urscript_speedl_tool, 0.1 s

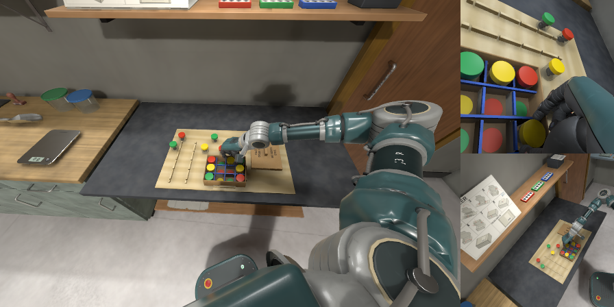R -1 554 396, 0 100 0, -85 0 53, 21, tips 15 21 125, 15 70 125, 7 44 69, -10 41 61, -21 40 55. Base. Head -21 52. Camera 609, 0 79 61, 100 0 0

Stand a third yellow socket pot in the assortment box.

speedl(in_tool([0.000, -0.003, -0.030, 0.00, 0.00, 0.00]), a=5)
rq_move(174)
set_thumb([0.000, -0.034, 0.000])
set_index([0.000, 0.042, 0.000])
set_middle([0.000, -0.001, 0.020])
set_ring([0.002, -0.002, 0.016])
set_little([-0.005, 0.001, 0.017])
set_base([0.000, 0.000, 0.00])
set_head([0.00, 0.00])
